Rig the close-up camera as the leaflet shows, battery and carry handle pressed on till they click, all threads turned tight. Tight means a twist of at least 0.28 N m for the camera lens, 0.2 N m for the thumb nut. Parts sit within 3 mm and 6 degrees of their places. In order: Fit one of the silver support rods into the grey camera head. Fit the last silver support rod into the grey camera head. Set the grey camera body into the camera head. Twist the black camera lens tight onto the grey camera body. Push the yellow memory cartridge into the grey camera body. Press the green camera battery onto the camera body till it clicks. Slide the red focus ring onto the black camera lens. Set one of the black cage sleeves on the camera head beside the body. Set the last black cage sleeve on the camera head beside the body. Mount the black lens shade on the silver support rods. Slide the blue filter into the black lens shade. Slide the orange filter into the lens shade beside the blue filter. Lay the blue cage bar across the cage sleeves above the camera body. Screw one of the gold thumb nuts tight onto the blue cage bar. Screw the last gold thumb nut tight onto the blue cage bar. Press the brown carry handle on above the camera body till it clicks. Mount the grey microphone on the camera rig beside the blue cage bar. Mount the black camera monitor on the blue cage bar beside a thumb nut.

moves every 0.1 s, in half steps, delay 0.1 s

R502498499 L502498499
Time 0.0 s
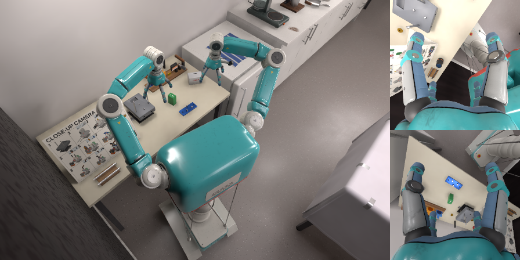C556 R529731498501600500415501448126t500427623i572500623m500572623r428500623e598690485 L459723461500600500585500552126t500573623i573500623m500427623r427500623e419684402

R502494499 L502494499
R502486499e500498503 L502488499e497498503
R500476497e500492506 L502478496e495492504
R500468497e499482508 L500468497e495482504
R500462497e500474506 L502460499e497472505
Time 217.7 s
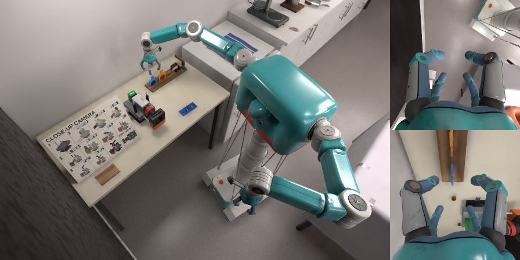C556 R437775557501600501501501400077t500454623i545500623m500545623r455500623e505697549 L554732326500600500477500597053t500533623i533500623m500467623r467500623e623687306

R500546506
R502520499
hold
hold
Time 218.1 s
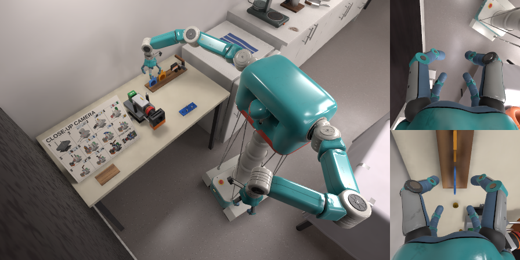C556 R436784559501600501501501400077t500454623i545500623m500545623r455500623e503705547 L554732326500600500477500597053t500533623i533500623m500467623r467500623e623687306

hold
hold
R500518500t500504500i496500500m500496500r504500500
R500538500t500512500i488500500m500488500r512500500
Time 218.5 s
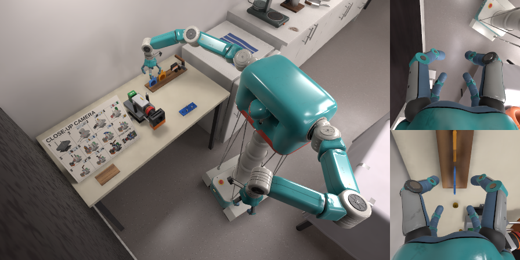C556 R436784559501600501501501400077t500455623i545500623m500545623r455500623e503704547 L554732326500600500477500597053t500533623i533500623m500467623r467500623e623687306

R500546500t500512500i488500500m500488500r512500500
R501538502t500512500i488500500m500488500r512500500
R500522500499502502500t500512500i488500500m500488500r512500500
R502506501t500511500i488500500m500488500r512500500
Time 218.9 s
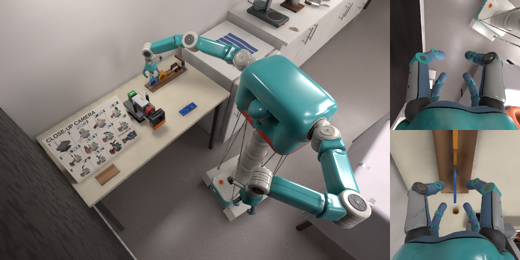C556 R436793559501600501500501400050t500469623i532500623m500532623r468500623e502711544 L554732326500600500477500597053t500533623i533500623m500467623r467500623e623687306

R502498501500500500500t500505499i492500498m500491498r509500498
Rt500519491i472500486m500472486r528500486
Rt500504499i494500498m500493498r507500498
Rt500514493i481500490m500481490r519500490
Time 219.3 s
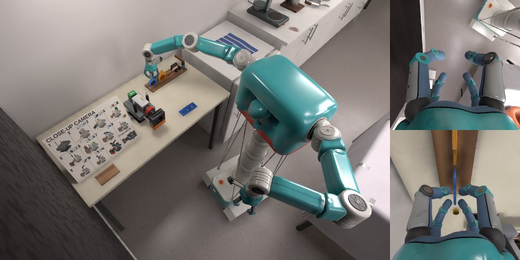C556 R436793559500600501500501400014t500485619i512500617m500512618r488500618e502712544 L554732326500600500477500597053t500533623i533500623m500467623r467500623e623687306

Rt500518489i476500483m500476482r525500482
Rt500495504i511500506m500511506r489500506
Rt500496503i500500502m500500501r502500501
Rt500512492i480500486m500479485r522500485
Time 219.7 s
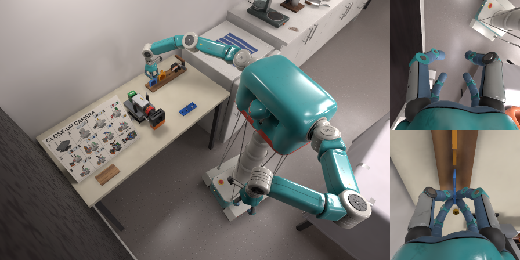C556 R436793559500600501500501400011t500487620i512500619m500512619r488500620e502712544 L554732326500600500477500597053t500533623i533500623m500467623r467500623e623687306

Rt500529475i461500460m500461460r539500459
Rt500529474i463500456m500462456r539500454
Ri463500457r539500454
Rt500526475
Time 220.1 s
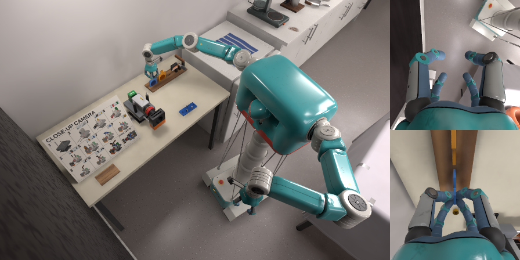C556 R436793558501600501500501400004t500491618i509500618m500509619r490500619e502712544 L554732326500600500477500597053t500533623i533500623m500467623r467500623e623687306

hold
Ri463500456
hold
hold
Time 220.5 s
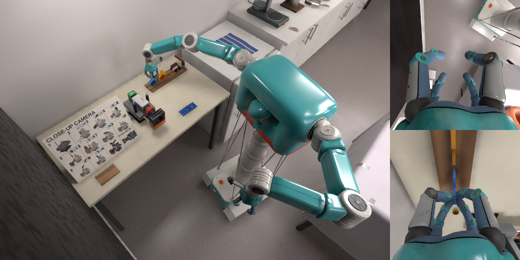C556 R436793558501600500500500400004t500491618i509500619m500509619r490500619e502712544 L554732326500600500477500597053t500533623i533500623m500467623r467500623e623687306

R500474500
R503450495
R509432473e517430524 Le498500501
R519428444
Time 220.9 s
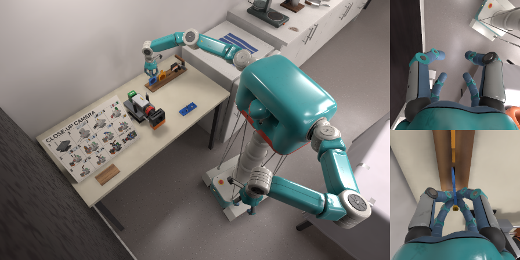C556 R437785556500600501500501400005t500492618i509500619m500510619r490500619e503704547 L554732326500600500477500597053t500533623i533500623m500467623r467500623e623687306

R526434424
R531444412
R531452406500500500500
R532456401
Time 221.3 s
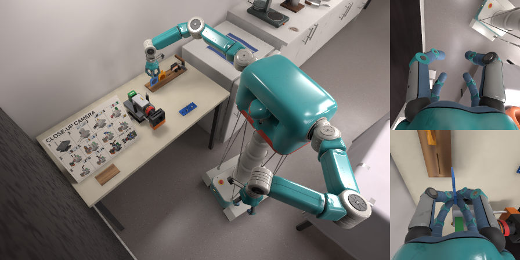C556 R443773538500600501500501400005t500492618i509500619m500510619r490500619e508692552 L554732326500600500477500597053t500533623i533500623m500467623r467500623e623687306

R531460399500500500500
R530462402
R528460402500500500500e491480484
R524458402e485480475
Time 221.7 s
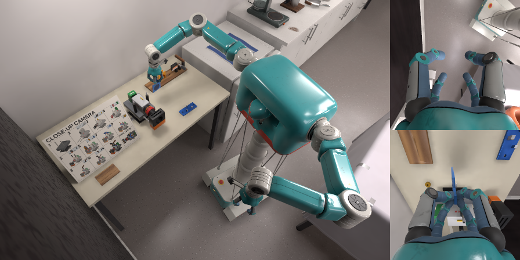C556 R449765517499600502500502400005t500492618i509500619m500510619r490500619e508688551 L554732326500600500477500597053t500533623i533500623m500467623r467500623e623687306

R519456401
R515454402500500500500
R511452401
R505450401
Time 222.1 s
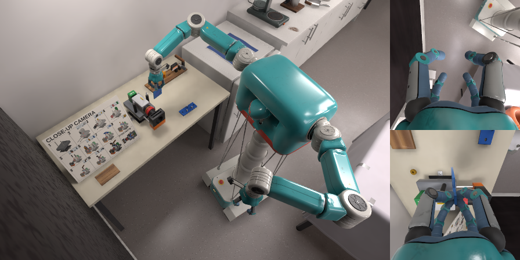C556 R452757498499600502500502400005t500492617i509500619m500510619r490500619e505685546 L554732326500600500477500597053t500533623i533500623m500467623r467500623e623687306

R499450402502498499500
R496452406
R493472410e472490431
R494496421
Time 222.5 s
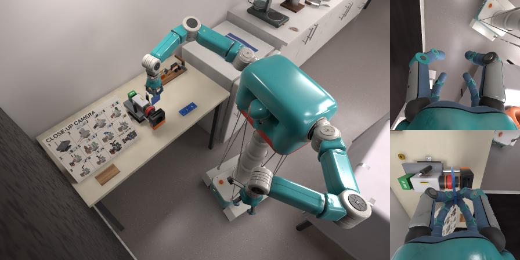C556 R451748477499600503501503400005t500492617i509500619m500510619r490500619e498684533 L554732326500600500477500597053t500533623i533500623m500467623r467500623e623687306

R496518449
R498532480
R499524498
hold
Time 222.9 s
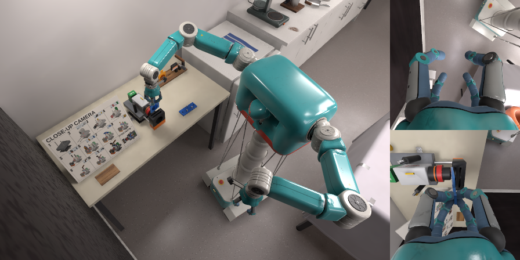C556 R450752468499600503501503400005t500492617i509500619m500510619r490500619e494685523 L554732326500600500477500597053t500533623i533500623m500467623r467500623e623687306

hold
hold
hold
hold
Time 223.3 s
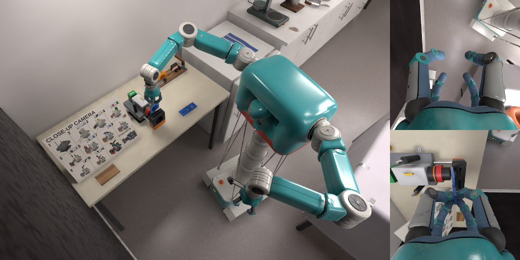C556 R450753468499600503501503400005t500492617i509500619m500510619r490500619e494685523 L554732326500600500477500597053t500533623i533500623m500467623r467500623e623687306

hold
R501496502
hold
hold
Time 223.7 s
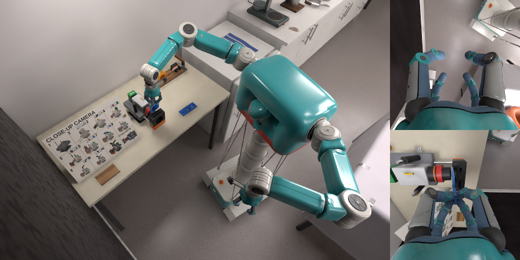C556 R450753468499600503501503400005t500492617i509500619m500510619r490500619e494685523 L554732326500600500477500597053t500533623i533500623m500467623r467500623e623687306

hold
R502498501498502501500
R502502501494504500500
R502502499493506498500
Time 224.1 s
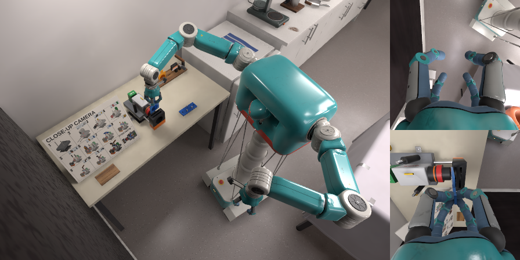C556 R450753468499600502500502400005t500492617i509500619m500510619r490500619e494685523 L554732326500600500477500597053t500533623i533500623m500467623r467500623e623687306

R502502499493504498500
R503502497493504498500
R502502499493504498500
hold
